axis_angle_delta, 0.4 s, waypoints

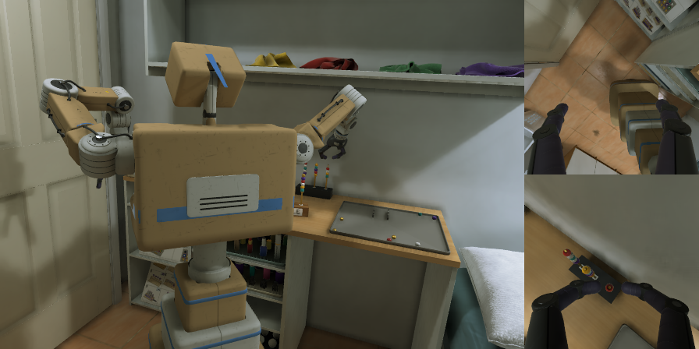R 437 -699 188, 56 -9 -82, -16 -99 0, 26, tips 0 -22 130, 0 21 130. L 410 217 136, 0 0 -100, 0 -100 0, 126, tips 0 75 146, 0 -74 147. Base. Camera -935 279 521, 88 -41 -25, -41 -91 5

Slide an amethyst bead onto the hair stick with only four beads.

right position: -0.1 -0.2 0.0; rotation: 0.83 -0.55 -0.08 0.1; gripper: 2.6; thumb: 0.0 0.0 0.0; index: 0.0 0.1 0.0
left position: -0.1 -0.1 0.1; rotation: 0.09 -0.98 -0.20 0.1
base: -3.2 -3.3 0.0
